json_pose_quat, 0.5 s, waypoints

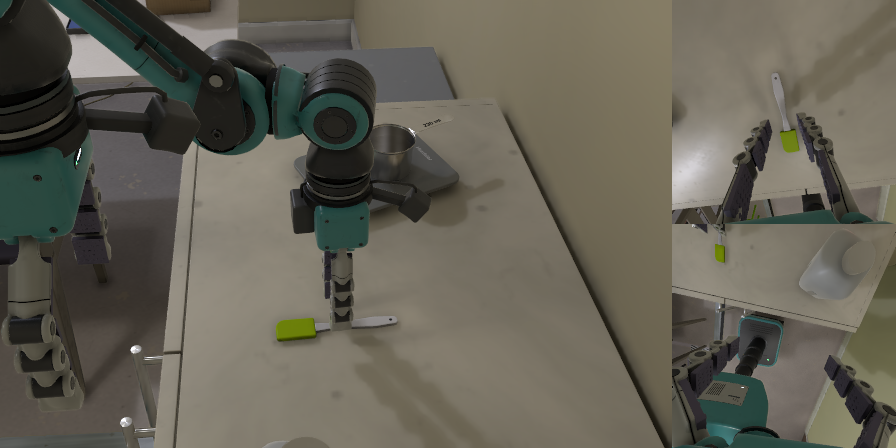R 472 -180 288, 0 0 -100, 0 -100 0, 116. L 668 59 47, 0 0 -100, 5 -100 0, 40. Camera 606 -535 668, 8 76 -65, 100 -9 1
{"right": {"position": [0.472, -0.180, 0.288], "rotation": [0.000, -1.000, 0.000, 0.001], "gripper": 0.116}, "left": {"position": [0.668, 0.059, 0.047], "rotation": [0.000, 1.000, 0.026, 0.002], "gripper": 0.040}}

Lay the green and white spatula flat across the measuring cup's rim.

{"left": {"position": [0.668, 0.059, 0.021], "rotation": [0.001, 1.000, 0.026, 0.002], "gripper": 0.031}}
